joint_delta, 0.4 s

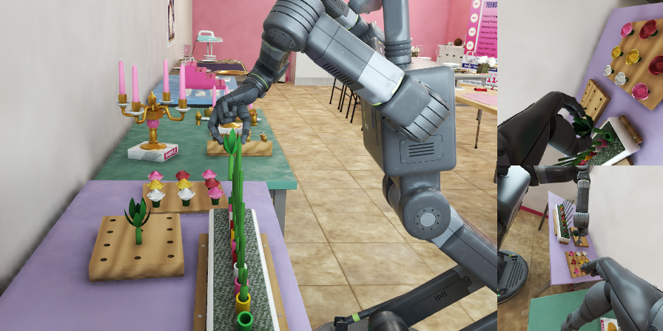R joints 37 110 15 110 145 -89 -27, 290 -330 396, 0 0 -100, 50 86 0, 96, tips 15 -12 123, 21 106 124, 4 106 125, -13 107 122, -28 104 102. L joints 135 9 -113 109 84 -100 86, 459 83 209, -5 57 -82, -99 -11 -1, 36, tips 15 -18 124, 24 -69 125, 7 -69 125, -10 -42 59, -22 -41 53. Torso joints 181. Base. Camera 385 1259 501, 2 -96 -29, -100 -3 3

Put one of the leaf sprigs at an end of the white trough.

R501500500500500499500500 L481518477543474513530485t500494499i500502500m500504499r500500501l500500500 B500500500
